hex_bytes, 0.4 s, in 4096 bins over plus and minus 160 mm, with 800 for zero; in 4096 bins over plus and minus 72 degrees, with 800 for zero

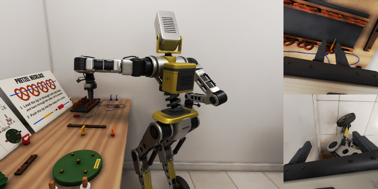R 398 547 1194, 1 100 1, 27 0 -96, 110. L -379 366 1149, 0 100 0, 11 0 99, 25. Base. Camera 1208, 1 27 96, 100 -4 0

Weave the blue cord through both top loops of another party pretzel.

8008008008008008000007FE8898AF800800800CF9800800800
